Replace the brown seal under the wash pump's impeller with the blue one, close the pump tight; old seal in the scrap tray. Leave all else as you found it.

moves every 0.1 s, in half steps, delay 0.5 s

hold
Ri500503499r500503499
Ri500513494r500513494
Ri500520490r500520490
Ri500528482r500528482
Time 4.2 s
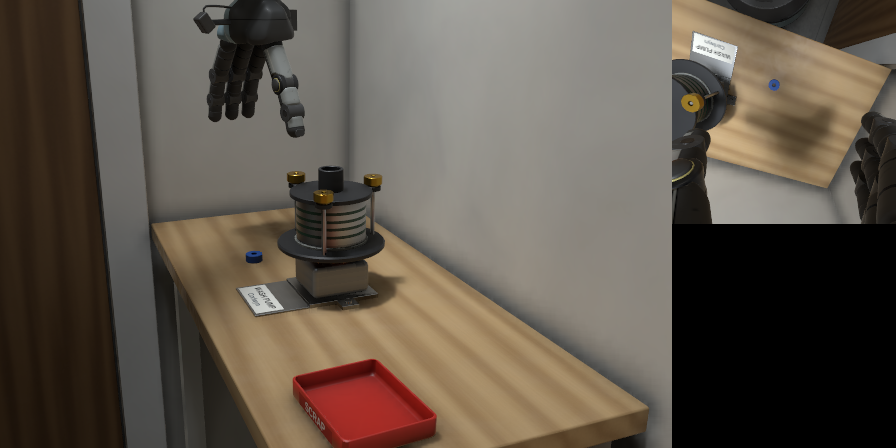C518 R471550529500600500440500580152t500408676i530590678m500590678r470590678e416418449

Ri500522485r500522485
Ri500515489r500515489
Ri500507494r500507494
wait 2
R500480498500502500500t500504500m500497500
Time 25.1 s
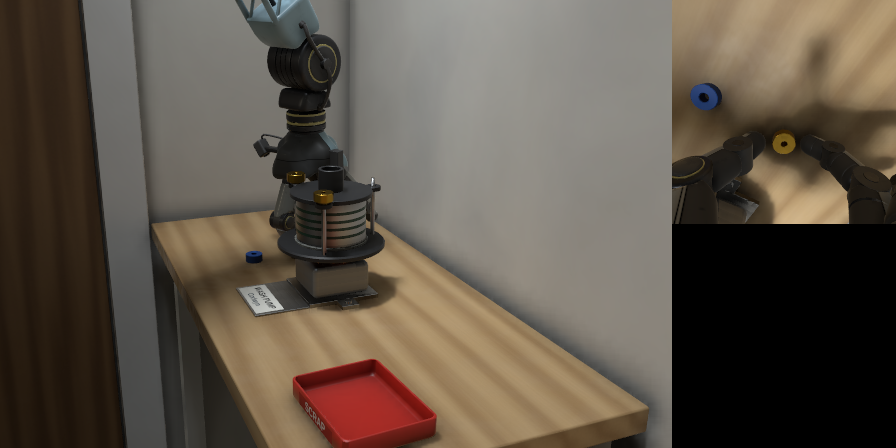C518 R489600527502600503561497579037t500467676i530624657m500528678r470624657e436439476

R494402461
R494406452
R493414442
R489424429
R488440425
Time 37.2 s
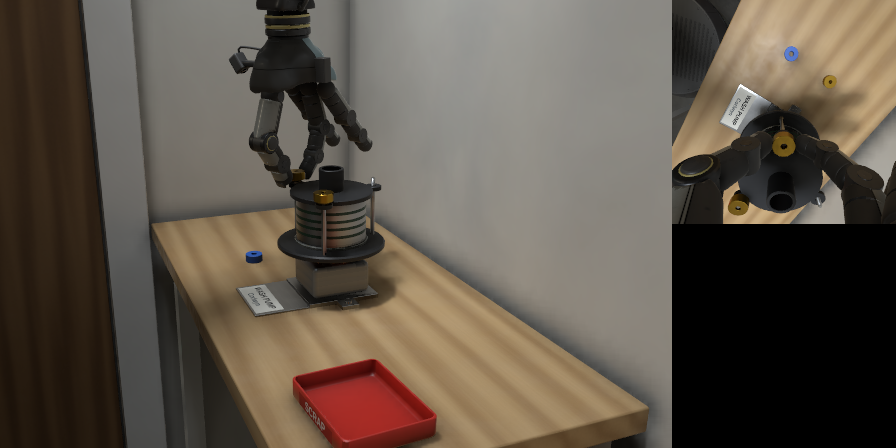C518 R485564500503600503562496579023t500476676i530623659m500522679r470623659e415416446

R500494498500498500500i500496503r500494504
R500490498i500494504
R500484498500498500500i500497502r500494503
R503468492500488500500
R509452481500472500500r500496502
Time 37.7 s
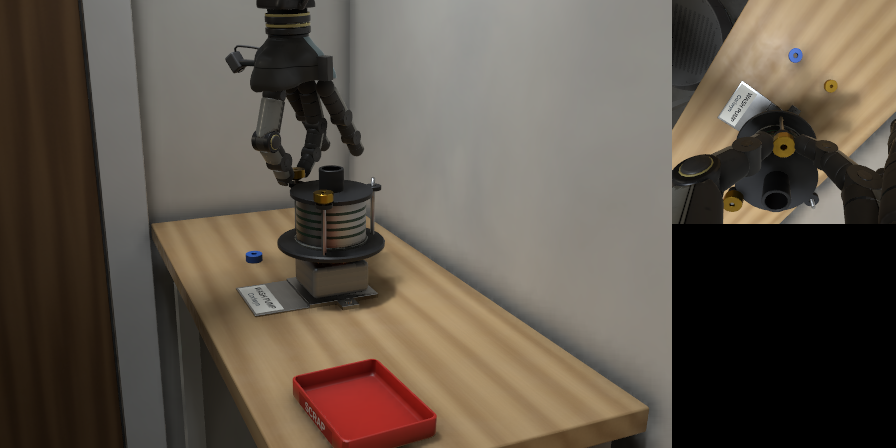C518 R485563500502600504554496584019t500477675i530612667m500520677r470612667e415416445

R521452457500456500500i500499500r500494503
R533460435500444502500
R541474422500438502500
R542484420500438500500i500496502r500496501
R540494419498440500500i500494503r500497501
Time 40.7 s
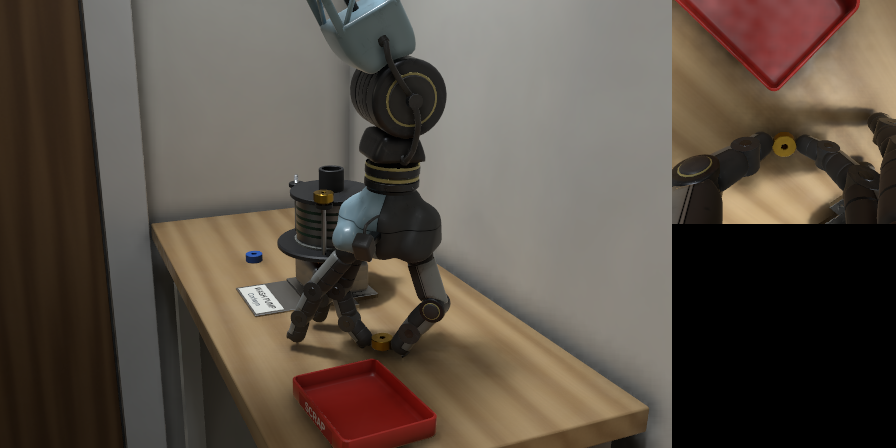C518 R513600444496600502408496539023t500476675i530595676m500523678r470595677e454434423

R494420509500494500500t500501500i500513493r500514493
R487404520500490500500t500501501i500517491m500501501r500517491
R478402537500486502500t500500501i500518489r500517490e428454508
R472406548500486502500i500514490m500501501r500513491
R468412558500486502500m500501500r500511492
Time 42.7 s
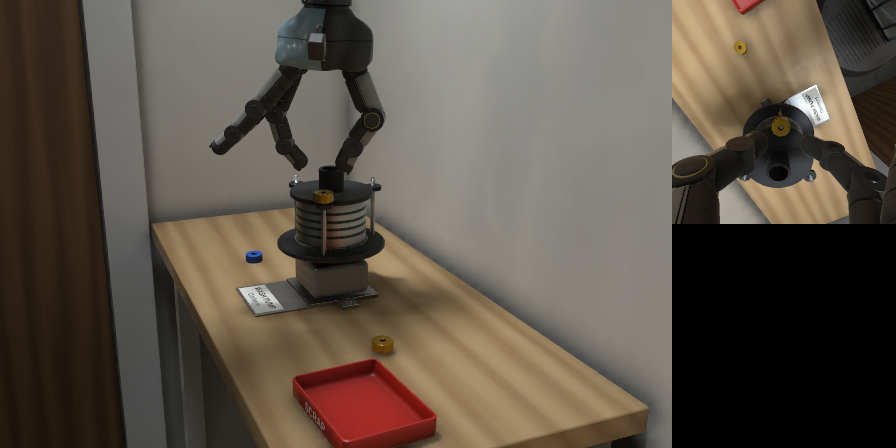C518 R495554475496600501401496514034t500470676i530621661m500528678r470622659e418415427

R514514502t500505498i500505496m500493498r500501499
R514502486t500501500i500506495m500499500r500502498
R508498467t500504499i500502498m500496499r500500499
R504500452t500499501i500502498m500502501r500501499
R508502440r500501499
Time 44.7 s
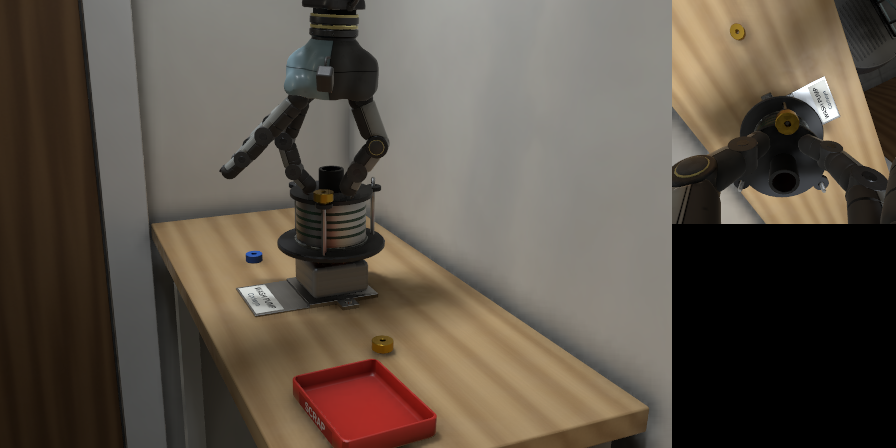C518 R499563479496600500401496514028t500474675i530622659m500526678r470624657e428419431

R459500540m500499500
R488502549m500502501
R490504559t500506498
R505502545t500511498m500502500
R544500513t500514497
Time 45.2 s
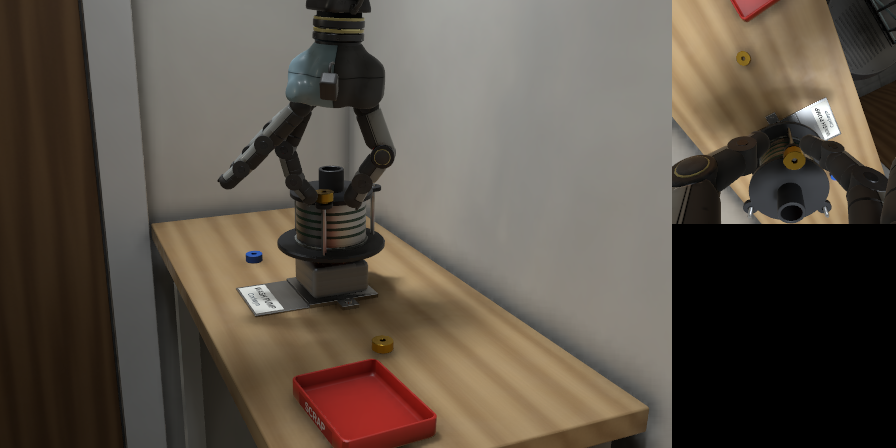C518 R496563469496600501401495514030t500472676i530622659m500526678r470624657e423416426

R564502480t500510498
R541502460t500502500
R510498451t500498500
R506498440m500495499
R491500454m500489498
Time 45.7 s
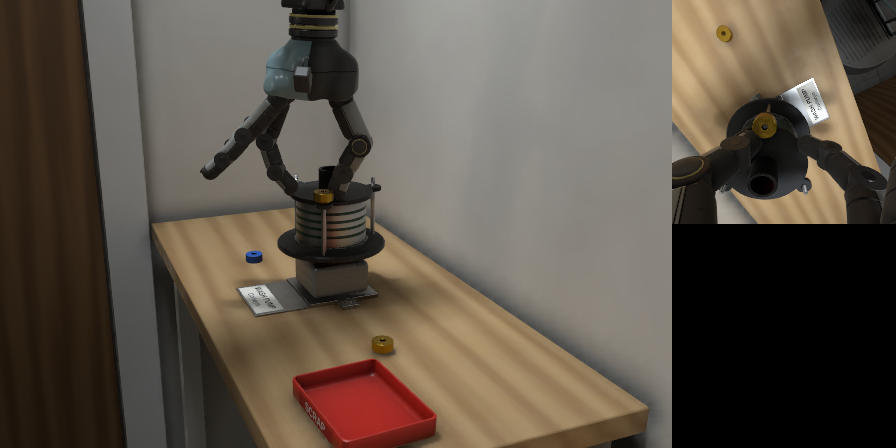C518 R492563481496600500401496514035t500467677i530622659m500525678r470624657e423417430

R454500486m500487497
R436498522m500493499
R461500540m500499500
R490502549m500502501
R490504561
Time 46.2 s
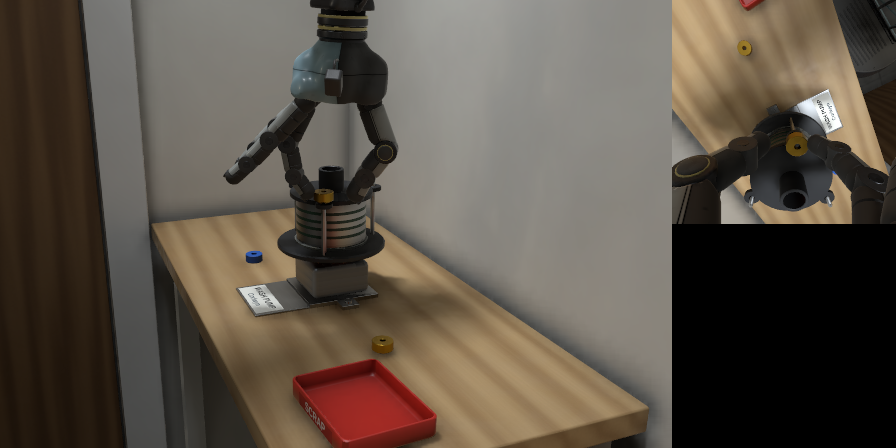C518 R500563471495600501401495514039t500473675i530622659m500536680r470624657e427418427

R504502547t500510499
R544500513t500513498m500501500
R562500478
R539502460t500502500
R512500451t500499500
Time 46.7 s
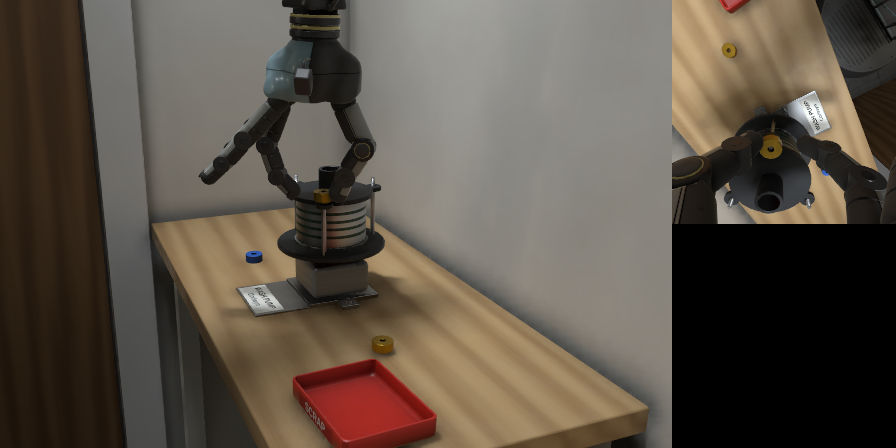C518 R492563475496600501401496515037t500464677i530622659m500524678r470624657e422416428

R508498442
R512500451t500498500m500489497
R508500477m500486497
Rm500489497
Rm500498500
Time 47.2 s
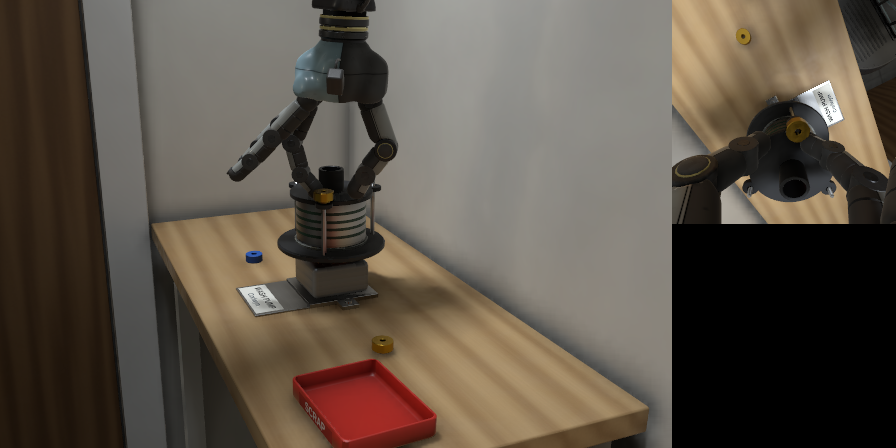C518 R500563478495600501401495514031t500474675i530622659m500528679r470624657e428419429

R500500500m500501501
R479500505m500503501
R443500511m500503501
R435498524
R461498538
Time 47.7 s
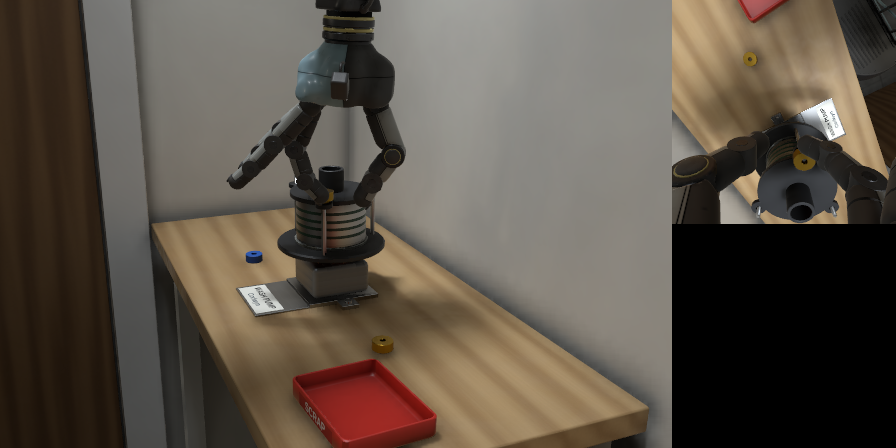C518 R501563468496600501401496514029t500472676i530622659m500525677r470624657e427418426

R490500551
R490502561t500506499e508506528
R504502547t500511498
R544500513t500514498
R565502476
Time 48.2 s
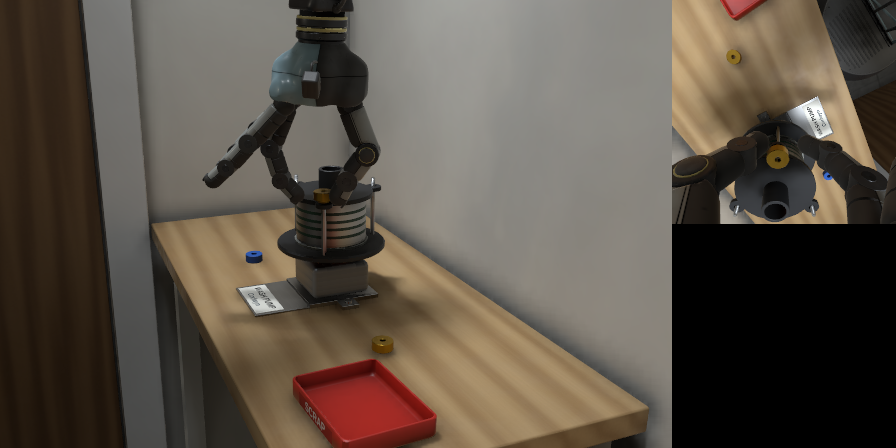C518 R494563470496600501401496514030t500472676i530622659m500525678r470624657e422416426

R541502458t500502500
R512498451t500498500
R508498442m500494498
R491502456m500489497
R451500488m500486497
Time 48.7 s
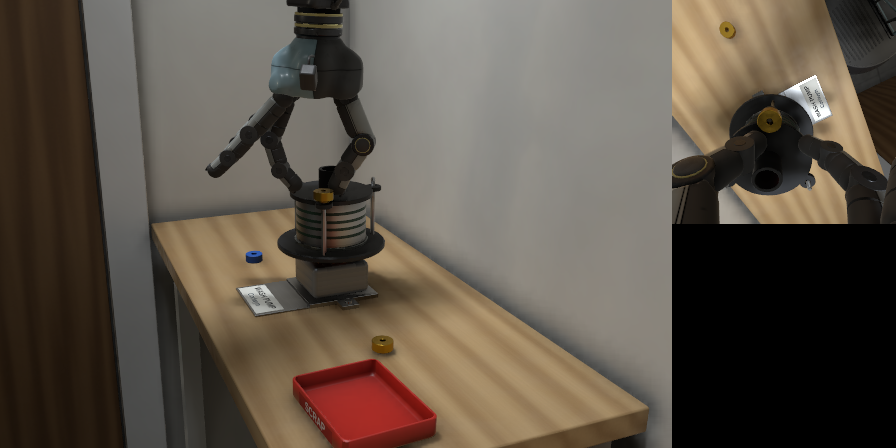C518 R495563481496600500401496514031t500471676i530622659m500526678r470624657e425418431

R436498522m500493499
R461498540m500499500
R490502549m500502501
R490504561t500506499
R504502547t500511498
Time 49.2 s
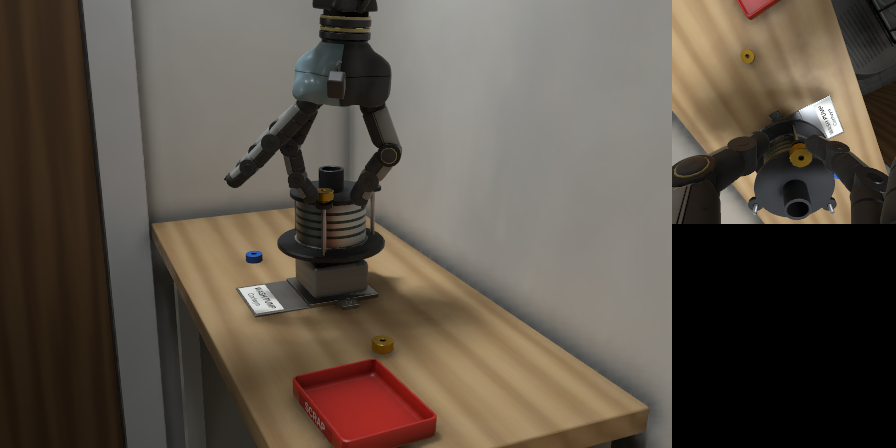C518 R500563469495600501401495514034t500472676i530622659m500530679r470624657e426417427

R544500513t500514498m500501500
R564500478
R541502458t500501500
R512498449
R508498442t500497500
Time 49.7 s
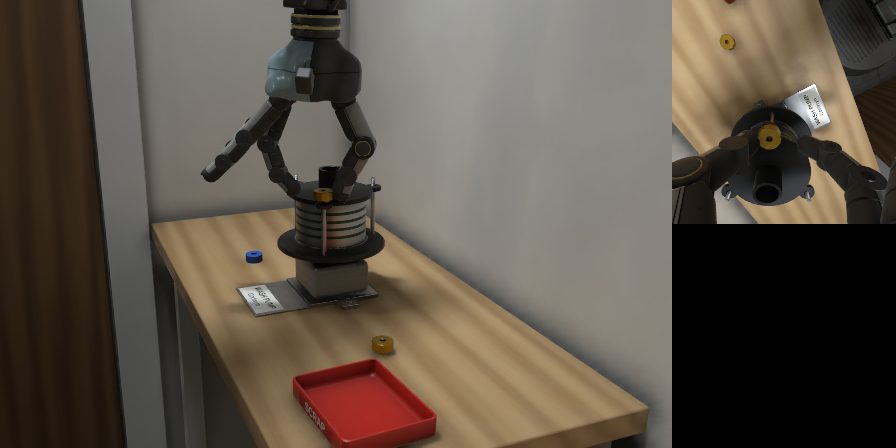C518 R492563479496600501401496514039t500462677i530622659m500525678r470624657e422416430

R491500456t500498500m500489497
R452502486m500486497
R436498522
R461498540m500499500
R490502549m500502501
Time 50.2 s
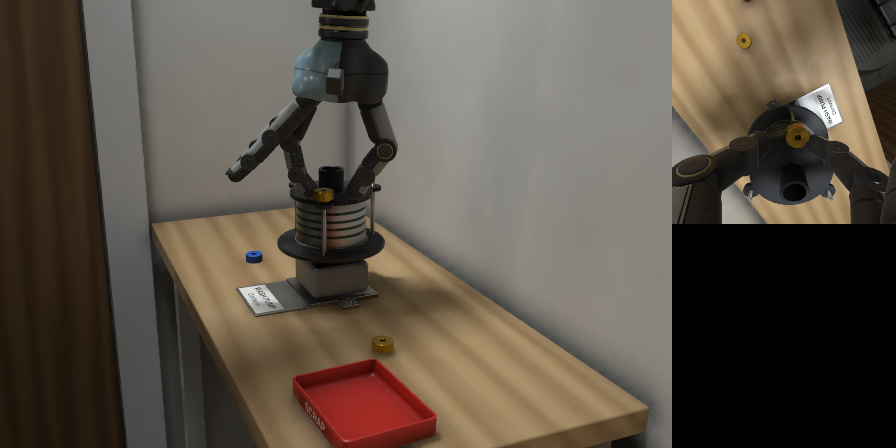C518 R500563476495600501401495514036t500474676i530622659m500533680r470624657e427418428

R490504561t500506499
R504502547t500510498
R544500513t500513498
R562500478
R539500458t500502500
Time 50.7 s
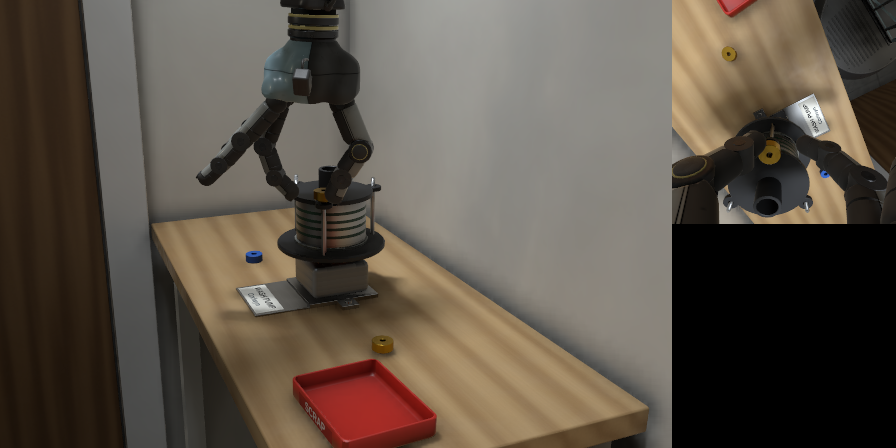C518 R491563472496600501401496514031t500468677i530622659m500523677r470624657e421415427

R512498451t500499500
R508500442t500498500
R493502458m500490497
R451500490m500487497
R436498520m500494498
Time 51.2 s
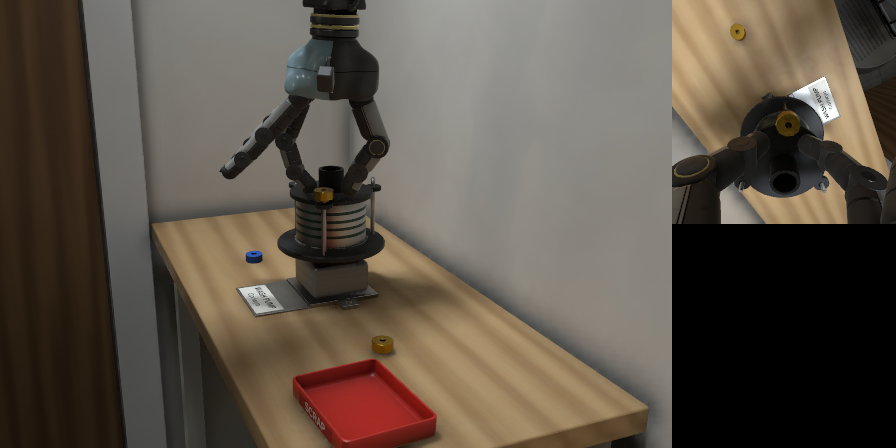C518 R499563479496600500401496514029t500473676i530622659m500525678r470624657e428419430

R461498538m500499500
R490502549m500502501
R490504559
R496502548t500507499m500504501
R525500518t500509498m500503500
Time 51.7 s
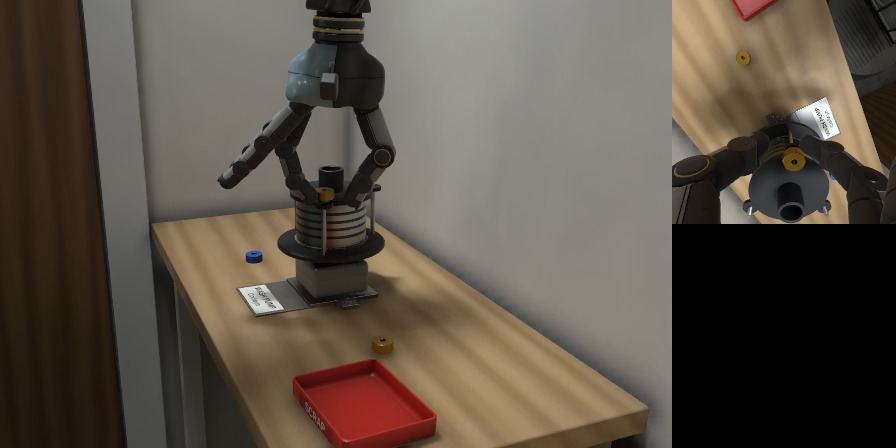C518 R496563469496600501401495514030t500472676i530622659m500526678r470624657e424416426

R541502487
R522506465t500501500
R500504465t500503500i500503498m500496500
R496504477t500504500m500495500
Rt500505500
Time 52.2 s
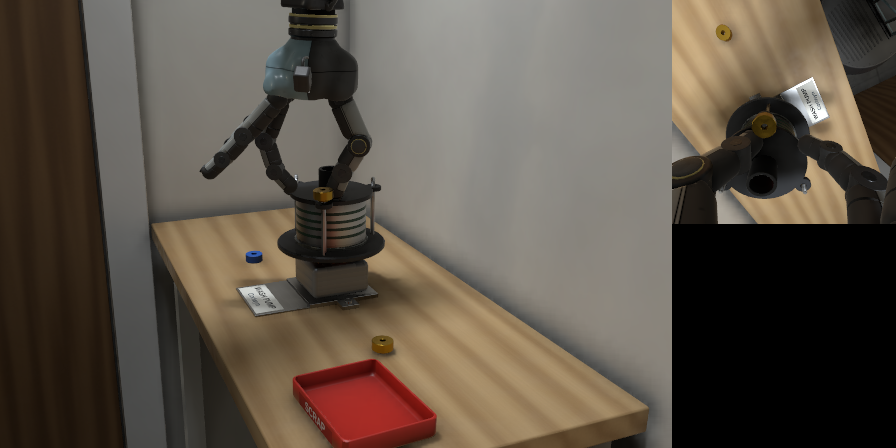C518 R491563480496600500401496514037t500465677i530622659m500525678r470624657e423417430

Rt500505500m500495500
R498498500t500504500m500495500
Rt500504500m500495500
Rt500503499i500499501m500495498r500499501
R500500500500498500500t500508497i500494505m500487495r500494505
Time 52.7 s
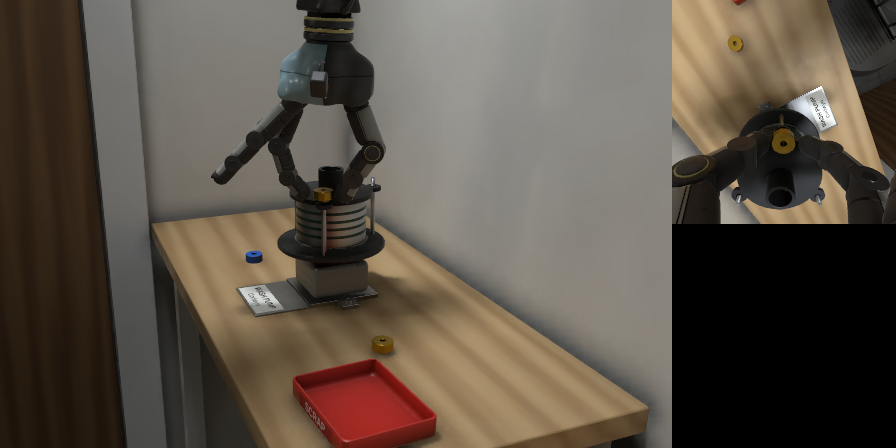C518 R496564475496600501401496514029t500473676i530624658m500525678r470624657e426418428

R500498500500492500500t500513495i500493506m500480491r500493506
R500496500500488500500t500514494i500492506m500479491r500492506
R500496500500488500500t500514495i500492506m500479492r500492506
R500496500500490500500i500492506m500479492r500492506
R500496500i500492505r500492505
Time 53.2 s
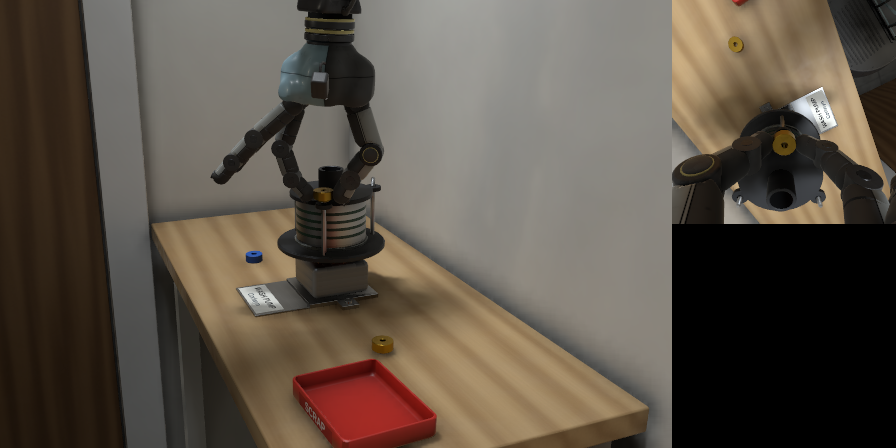C518 R496564475496600501401496514022t500477676i530625657m500522679r470624657e425417428

R500492500i500492505r500492505
R500488500i500492505r500492505
R499480496i500492505r500492505
R494468487500502500500i500492505r500492505
R485482469500504500500i500492504r500492504
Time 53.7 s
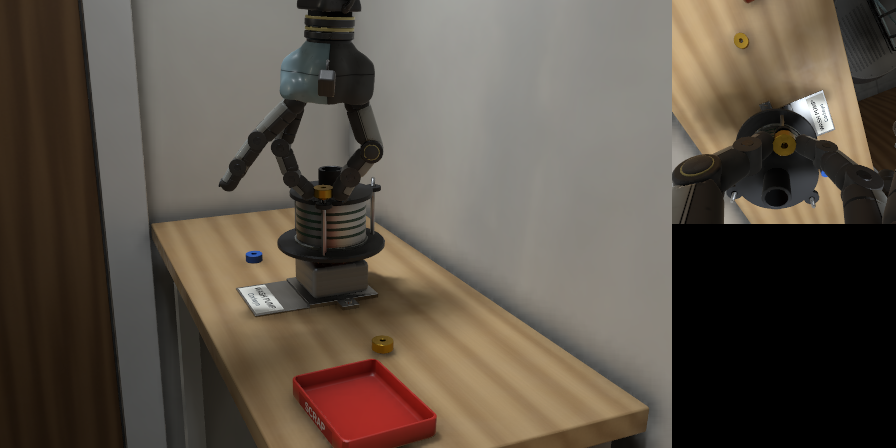C518 R496563475496600500400496504019t500478675i530613666m500520678r470613666e425417428

R473518445500506500500
R469556432500506500500
R468574436500508500500i500497501r500497501
R472584447498508500500
R479590458498506500500
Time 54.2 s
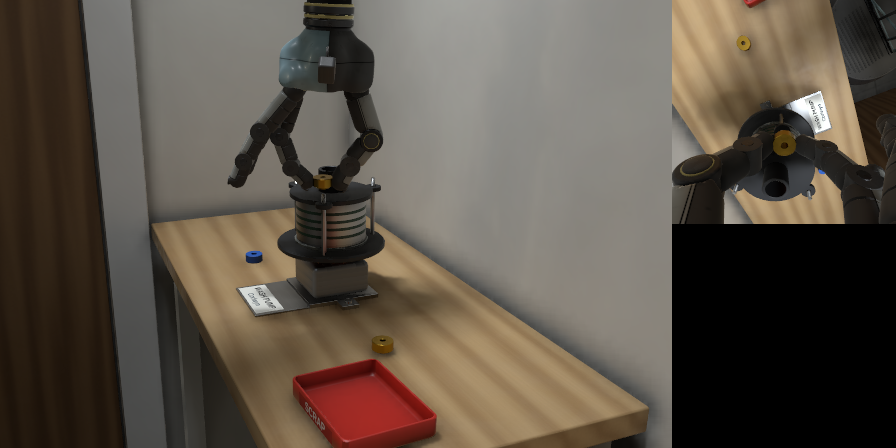C518 R495559474496600500400496505019t500478675i530601673m500520678r470601673e422416426

R487596469500506500500
R492598485500504500500
R497588495e568540528
R500568502
R498544502t500507498m500489497
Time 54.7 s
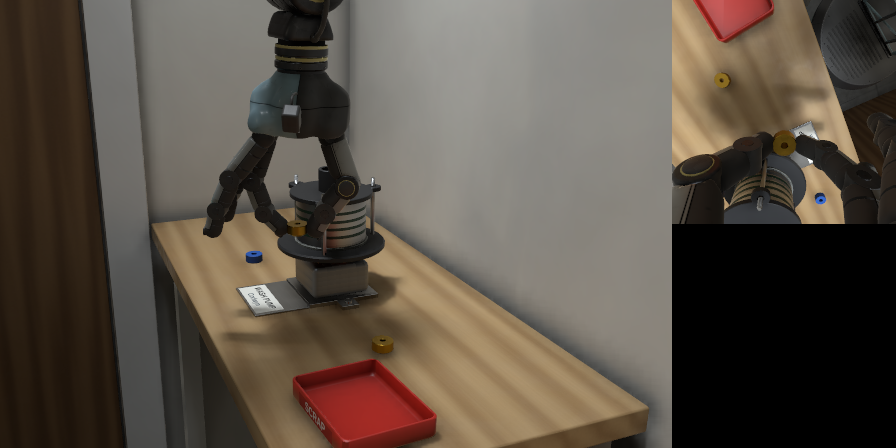C518 R488570460496600501401496511019t500478675i530595676m500520678r470595676e423416423

R498520498t500499500m500499500
Rm500501500
R500500500t500499500
Rm500500499
Rt500499500m500500499
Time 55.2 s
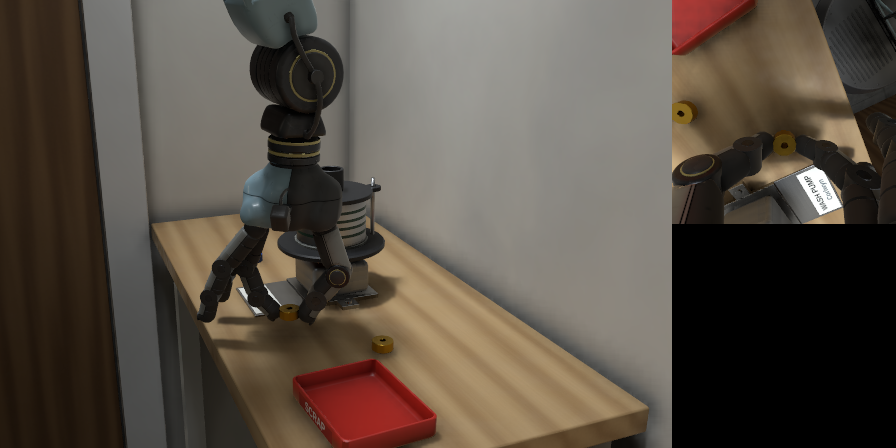C518 R486595454496600500401496514019t500478675i530594676m500520678r470594676e441426428

Rt500495500i500502499m500504500r500502499
Rt500493500i500515492m500505500r500515492
Rt500493500i500520489r500520489
Rt500494500i500520488r500520488
R500484502500506500500t500494500i500516489m500502500r500516489
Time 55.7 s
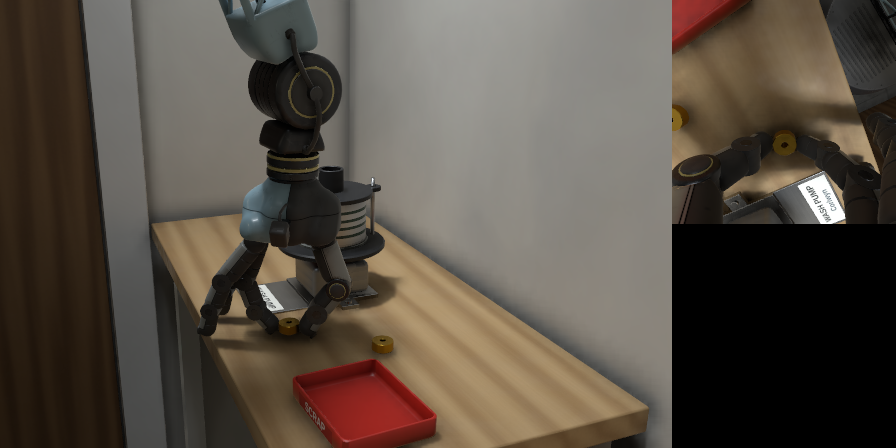C518 R486600454496600500401496514023t500476676i530594676m500523678r470594676e443427428

R502456502500516500500t500494500i500511492m500505500r500511492
R503430509500526500500t500497500i500507494r500507494
R505416517500536500500i500504497r500504497
R509412530500544500500i500502498r500502498
R513412541500546500500
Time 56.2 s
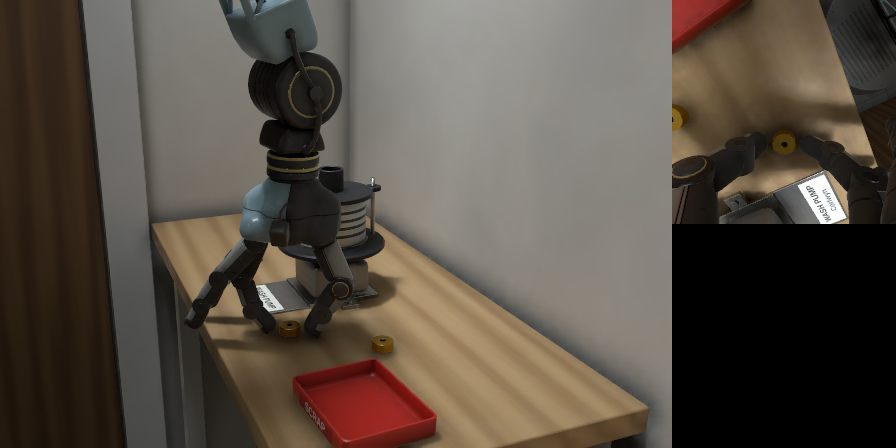C518 R486600454496600500401496514035t500469676i530612667m500528678r470612667e443427428

R516416547500546500500r500501499
R519422554500544502500
R520426560500544502500
R521432566500546500500
R523436571500546500500
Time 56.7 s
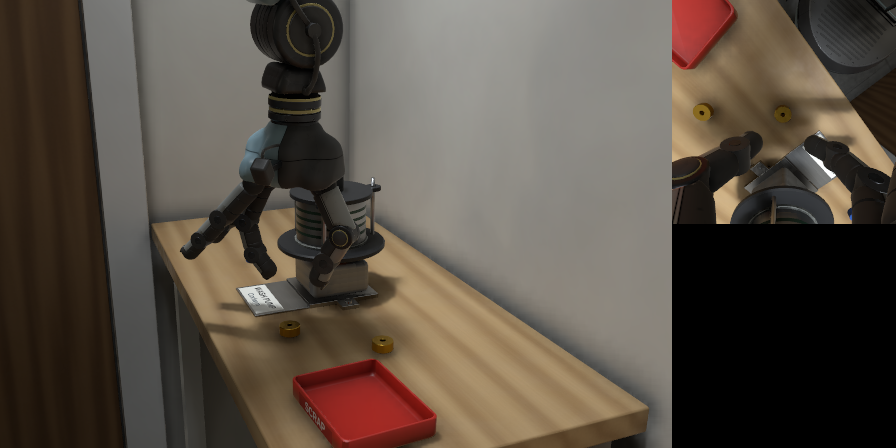C518 R487581458497600501409497540044t500465676i530623659m500532678r470624658e428418427

R524442573502544500500
R523462569502540500500
R519488558500532500500
R513502541500522500500
hold
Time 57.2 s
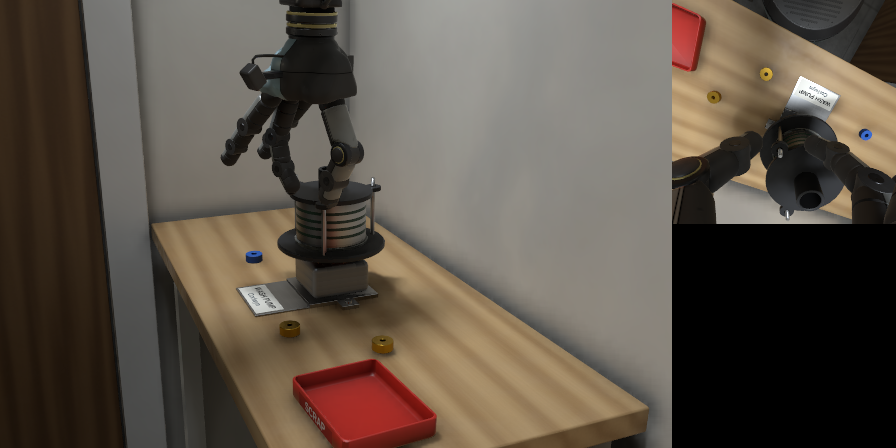C518 R492560473497600502434497575044t500465676i530625657m500532678r470624657e416414431

hold
hold
hold
R502522500
R502544498
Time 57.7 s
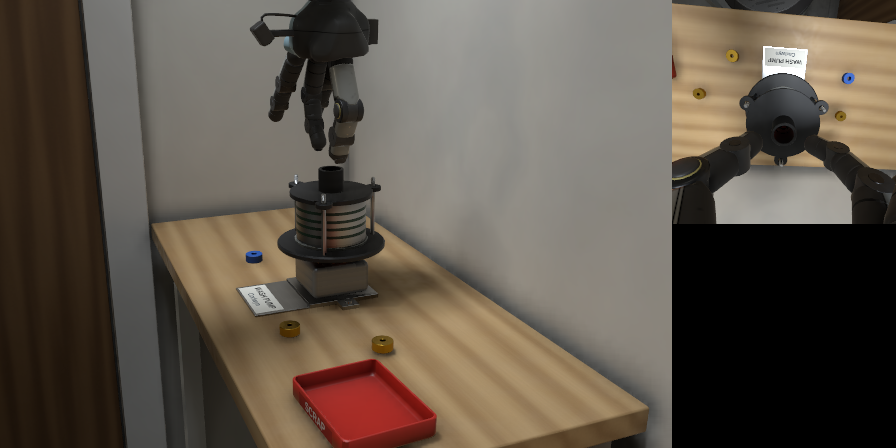C518 R497552490498600503462496593044t500465676i530625657m500532678r470624657e418416437

R502550498
R500540500
R498520500
R500506500
hold
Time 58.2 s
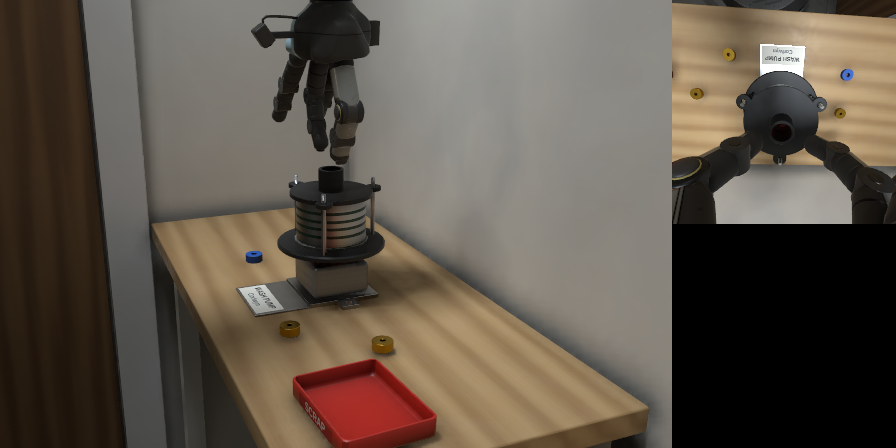C518 R497552490498600504463496593044t500465676i530625657m500532678r470624657e419416438

Rt500501500m500498500
Rt500505500m500495500
hold
Rm500495500
Rt500504500m500495500
Rt500504500m500495500
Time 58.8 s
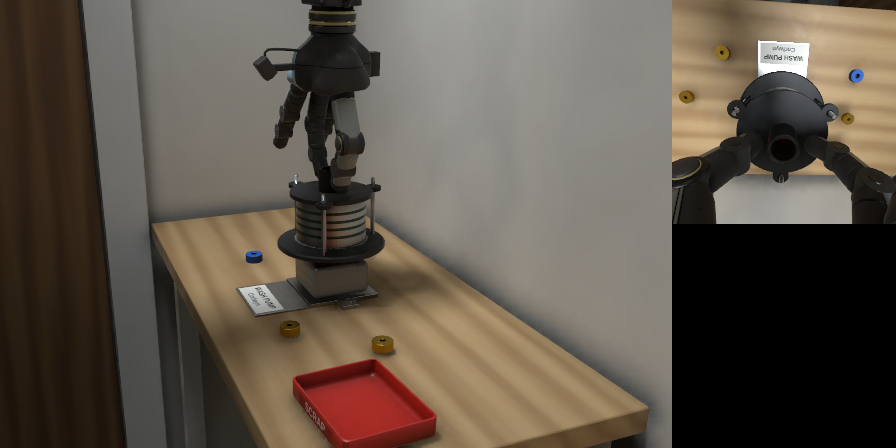C518 R498562490498600504463496593044t500465676i530625657m500532678r470625657e424419440

Rt500504500m500495500
Rt500502499i500499501m500495498
Rt500509497i500495505m500484494r500495505
Rt500516494i500493506m500474489r500493506
Rt500518493i500493506m500472488r500493506
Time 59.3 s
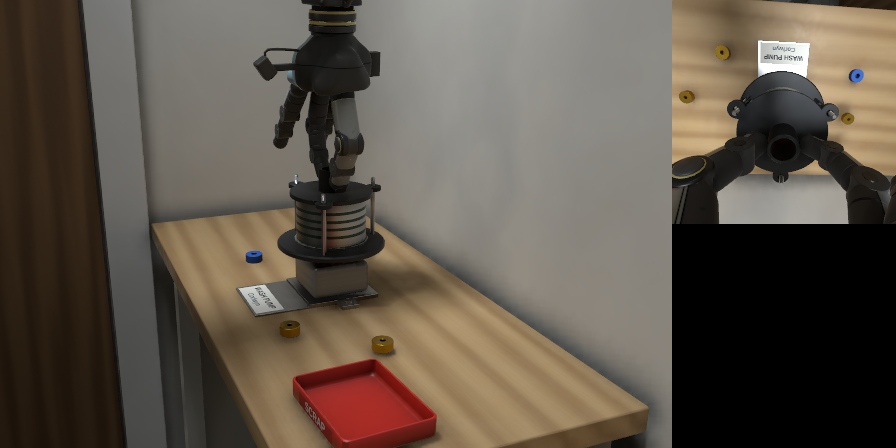C518 R498562490498600504463496593033t500470676i530625657m500526678r470625657e424419440

Rt500519494i500492506r500492506
Rt500518494i500492506r500492506
Ri500492506r500492506
Ri500492505r500492505
Ri500492505r500492505
R500492500r500493504
R500482500i500493504r500493504
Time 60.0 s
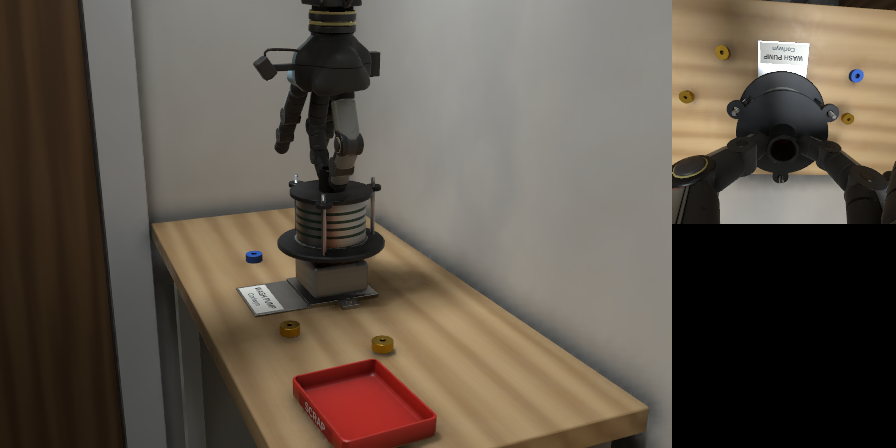C518 R498562490498600504463496593027t500472675i530617664m500523677r470617663e424419440

R500472500
R502466498r500495502
R522458487500504500500
R543458473500508500500i500498501r500496501
R565476460500512500500i500498501r500496502
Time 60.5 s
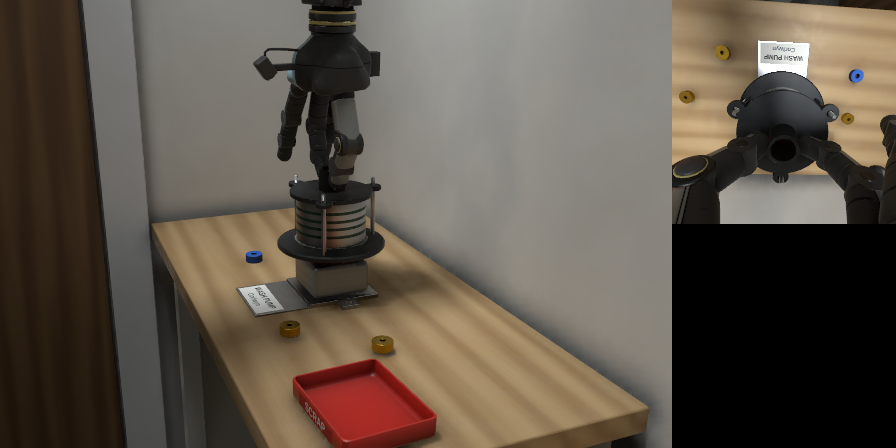C518 R498562490498600504463496593027t500473675i530605671m500524677r470605671e423418439

R579500452500514500500
R583518451500514500500
R581528451500512500500
R577540454500512498500
R572552457500514498500
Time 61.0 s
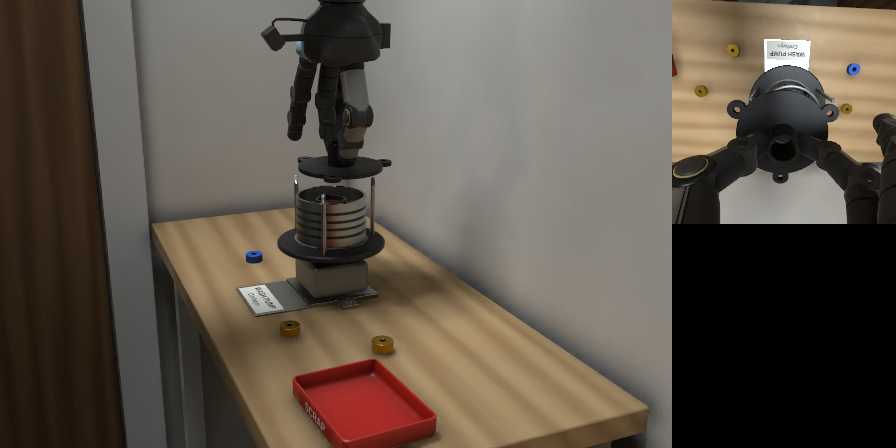C518 R502552487499600504465496594027t500473675i530600674m500524677r470598675e421417437

R559566461500514498500
R546578469500512498500e559540514
R527588484498510498500
R511594496498506498500
R500598500
